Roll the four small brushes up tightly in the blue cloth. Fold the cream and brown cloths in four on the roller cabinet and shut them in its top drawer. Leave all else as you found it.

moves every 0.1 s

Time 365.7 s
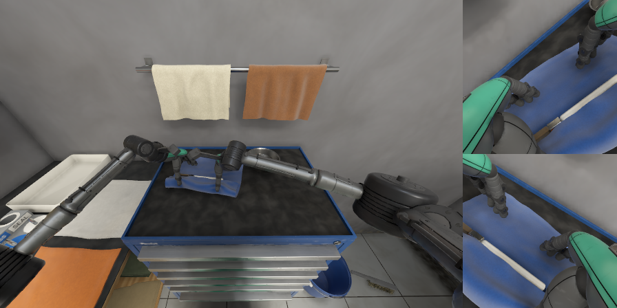C538 R488611356479598500497500600096t515489623i521604625m504605626r487605622l472603603e576566294 L455610361520598494469501405096t515511623i521396625m504396626r487395621l472397603e399582268 E500536

R500498503 L500498504
R500498502
hold
hold
hold
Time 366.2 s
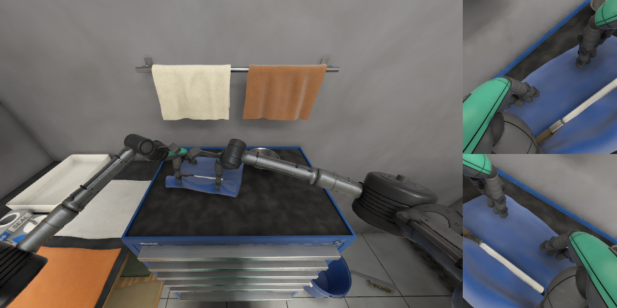C538 R488610357479598500497500600096t515489623i521604625m504605626r487605622l472603603e576565295 L455610362520598494469501405096t515511623i521396625m504396626r487395621l472397603e400582268 E500536

R500497499 L500496499
R500494498 L500493498
R500492497 L500491497
R500492497 L499492497
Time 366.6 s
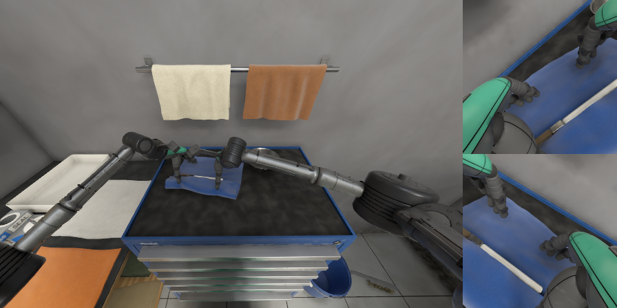C538 R488608356479598500497500600096t515489623i521604625m504605626r487605622l472603603e576565295 L455608361520598494469501405096t515511623i521396625m504396626r487395621l472397603e399582268 E500536

R500491497 L499492497
R500491497 L500491498
R500492497 L500491498
R500493498 L500492498
